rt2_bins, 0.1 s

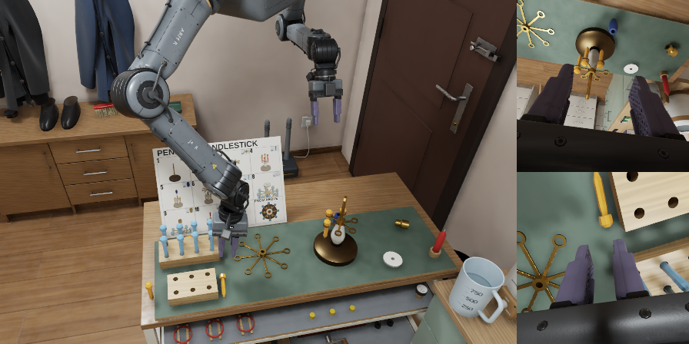R 155 -431 113, -2 -17 -98, -82 -57 11, 24. L 254 6 354, 27 -30 -91, 75 66 0, 60. Base. Camera 592 -1057 1016, -37 69 -63, 87 49 2

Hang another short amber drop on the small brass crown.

0 128 128 128 128 128 128 190 128 128 128 128 128 128 92 128 128 128
